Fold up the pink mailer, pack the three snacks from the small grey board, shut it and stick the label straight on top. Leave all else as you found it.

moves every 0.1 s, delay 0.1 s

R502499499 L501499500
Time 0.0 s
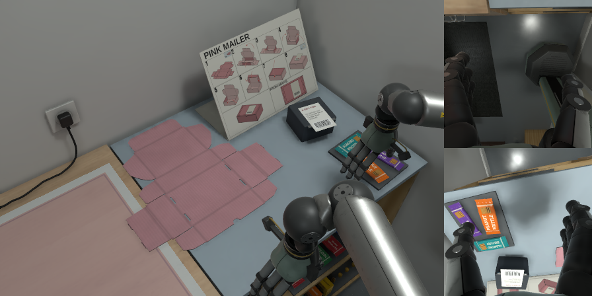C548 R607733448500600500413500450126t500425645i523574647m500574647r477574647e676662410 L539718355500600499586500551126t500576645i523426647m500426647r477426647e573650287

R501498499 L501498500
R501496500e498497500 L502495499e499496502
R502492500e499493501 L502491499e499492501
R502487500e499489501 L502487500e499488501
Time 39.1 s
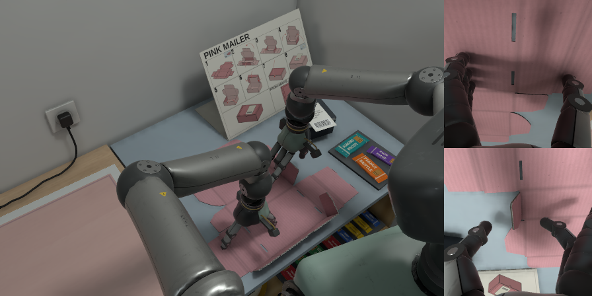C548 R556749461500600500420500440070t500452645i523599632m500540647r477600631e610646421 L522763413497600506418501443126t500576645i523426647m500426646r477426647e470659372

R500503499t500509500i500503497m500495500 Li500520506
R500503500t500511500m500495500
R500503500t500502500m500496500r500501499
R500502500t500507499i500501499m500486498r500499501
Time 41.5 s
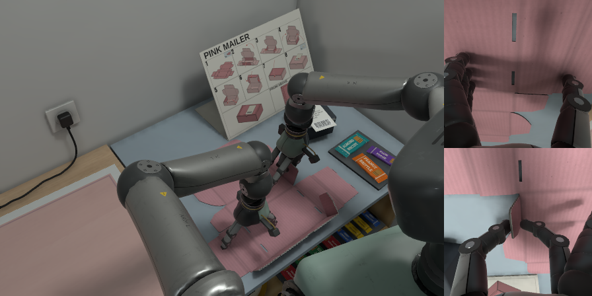C548 R556754461500600500420500440010t500484644i523600631m500511646r477599632e609650421 L522763413497600506418501443126t500576645i523426646m500426646r477426647e471659372

Rt500504500m500496500
Rt500505500m500495500
Rt500505500
Rt500501500m500499500
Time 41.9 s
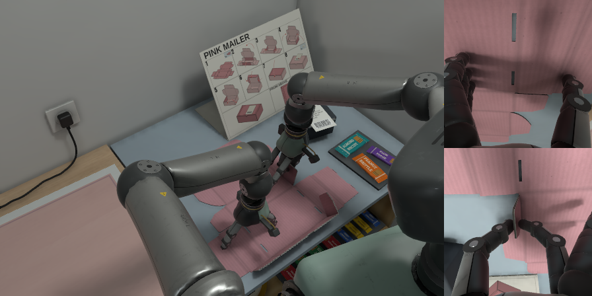C548 R556753461500600500420500440002t500488645i523601631m500507647r477600631e609650421 L522763413497600506418501443126t500576645i523426646m500425646r477426647e471659372

Rt500506497i500501499m500489495r500501499
Rt500512494i500497502m500480489r500498502
Rt500516492i500494505m500475485r500494505
R501499499i500493505r500493505
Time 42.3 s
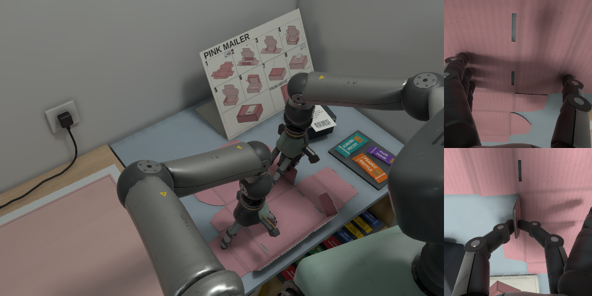C548 R556754461500600500420500440000t500490645i523597634m500505646r477599633e609650421 L522763413497600506418501443126t500576645i523426646m500425646r477426647e471659372

R504495493501500501500t500516492i500495504r500493505
R508492488503500502500i500497502r500495504
R511492486504500502500i500499501r500493504e527492503
R512494484505500501500e523490502
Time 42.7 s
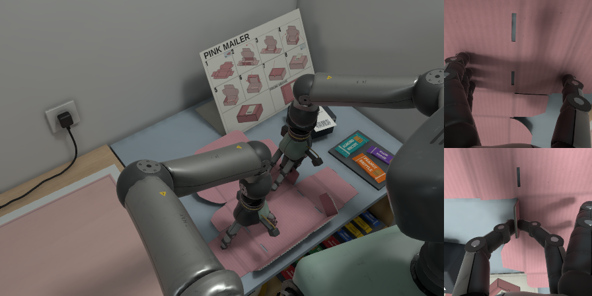C548 R557752458498600503420500440000t500490644i523589640m500505646r477591638e615648422 L522763413497600506417501444126t500576645i523426646m500425646r477426647e471659372

R512495483507499498500e515492502 Li500520507
R512498483509499494500r500495503e504496501
R511502483509500492500r500494503 Li500521507
R511505482509500491500
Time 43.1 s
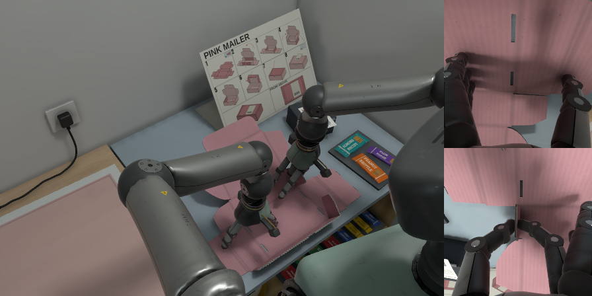C548 R562751451503599515420511441000t500490644i523589640m500505646r477584642e623645422 L523763413497600506416500445126t500575645i523425647m500425646r477426647e471659372

R511509483508500490500
R510511485507500490500i500499500r500497501 Li500522506
hold
R504505496501500497500i500499501m500477488
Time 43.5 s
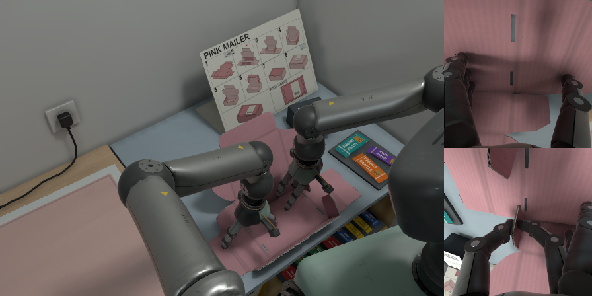C548 R565753445514595526423527443000t500489645i523588640m500504645r477579645e618646422 L523763413496600506416500445126t500575645i523425647m500425646r477426647e471659372

Ri500495503m500478488 Lt500499501
Li500523506
R503504498498500499500t500521489i500499501m500473484
R504506496496501499500t500524486i500499500m500468478
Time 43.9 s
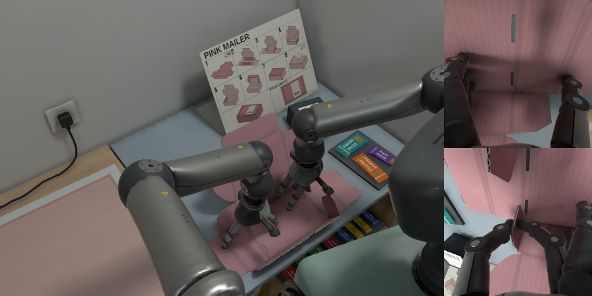C548 R566753445515595527423528443000t500489645i523584643m500504645r477578645e617646422 L523763413497600506416501445126t500575645i523425647m500425646r477426647e471659372

R506508495495503499500t500525486i500500499m500467478
R508509494494503500500i500501499
R508509494494503500500t500525485i500498501 Lt500499500i500523506
R507509495496503498500i500495502
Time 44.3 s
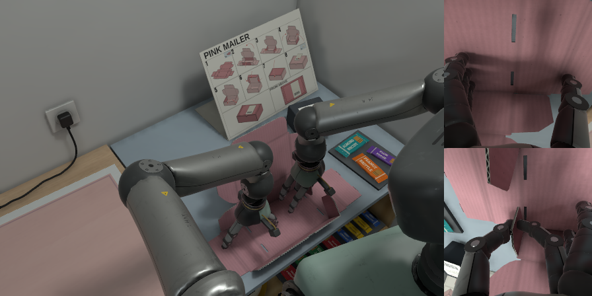C548 R567755444515597520420524444000t500489645i523585642m500504645r477578645e618647422 L523763413496600506416500445126t500575646i523425646m500425646r477426647e471659372

R505509496498502495500i500496502
R503510497499501494500i500497501
R502510498499501494500i500497501
R502508499500501495500
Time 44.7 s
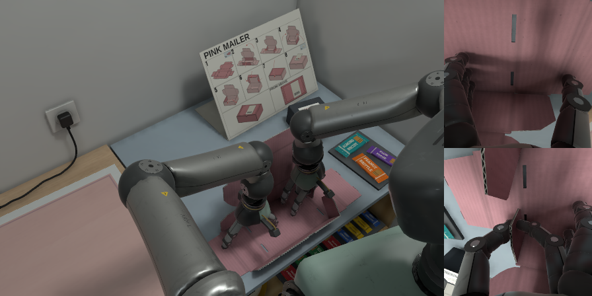C548 R568758442520596518420527446000t500489645i523580644m500504645r477578645e616649422 L523763413496600506417501445126t500575645i523425646m500425646r477426647e471659372

Li500524506
hold
Lt500499500
L496511496
L497502496499498505500i500524507
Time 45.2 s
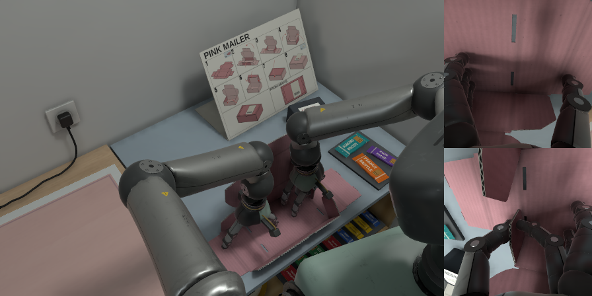C548 R568758442522596518421528446000t500489645i523579645m500504645r477578645e613650421 L523763413496600506417501445126t500575645i523425646m500425646r477426647e471659372

L495491494500500503500
R501505500m500469480 L486486487499501500500
L476485480498500497500t500501500i500504501
L465487473499500496500i500485496
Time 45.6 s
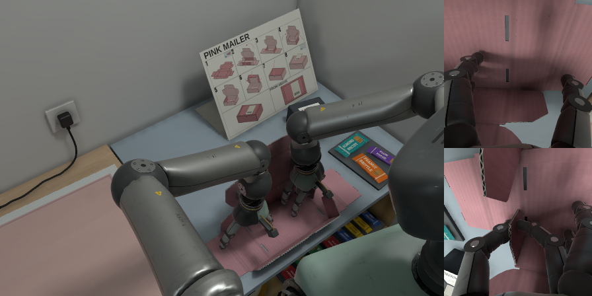C548 R569758442522596518421528446000t500489645i523579644m500504645r477578645e613650421 L520760410497600506416501445126t500574645i523446652m500425646r477426647e466657370

L458491469500500496500i500480494e453491463
L456496468504500498500i500484495e454492457
L455498472507499500500
L456500484507499502500
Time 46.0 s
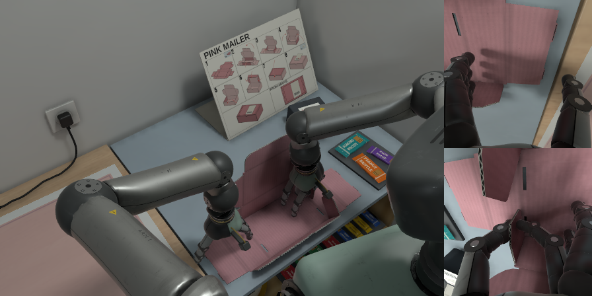C548 R568758442522596518421528446000t500489645i523579644m500504645r477578645e613649421 L503756398502600508417507445126t500576645i523430648m500425646r477426647e446653355

L460500501506500502500
L465500522
L470500537
L486500538i500499500e510496517
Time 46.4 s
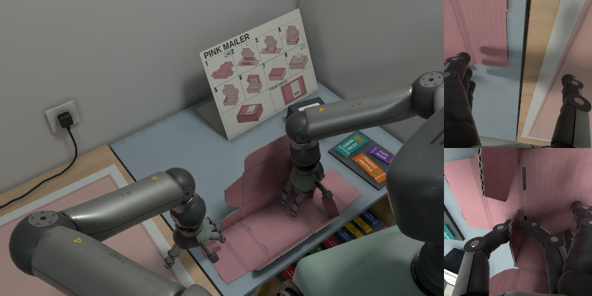C548 R568758442522596518421529446000t500489645i523578645m500504645r477578645e613650421 L485755398501599517417510445126t500576645i523427647m500425646r477426647e436652341

L504500530
L519499521
L526500511
L521500494
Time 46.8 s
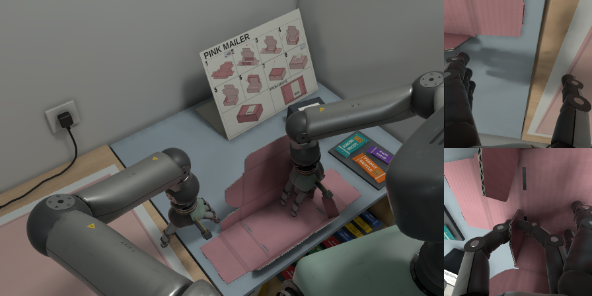C548 R568758442522596518421528446000t500489645i523578644m500504645r477578645e613650421 L485756412501599516417510445126t500576645i523426647m500425646r477426647e442652349

L515500479
Rt500527484m500470481 L517500473
L524499475501500500500
L531499484e510502511
